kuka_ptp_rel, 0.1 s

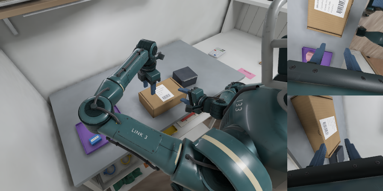R joints 41 13 -82 134 -25 -115 -20, 380 -14 153, 91 0 -41, 41 1 91, 50. L joints 101 34 -90 97 100 -95 -26, 463 124 216, 0 0 -100, -100 0 0, 50. Torso joints 426. Base. Camera 43 389 717, 59 -32 -74, -55 -83 -7

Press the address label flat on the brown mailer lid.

END
